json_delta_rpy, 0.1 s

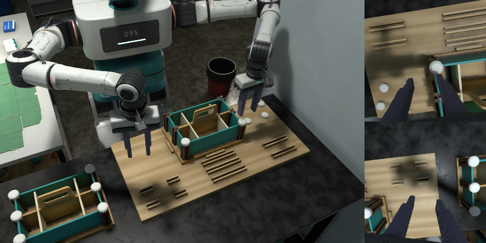R 514 -82 216, 0 0 -100, -17 -99 0, 44. L 409 357 161, 1 0 -100, 9 -100 0, 48. Base. Camera 1124 -184 986, -64 25 -72, 34 94 2

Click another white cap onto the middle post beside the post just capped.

{"left": {"position": {"x": -13.3, "y": 14.5, "z": -8.9}}}
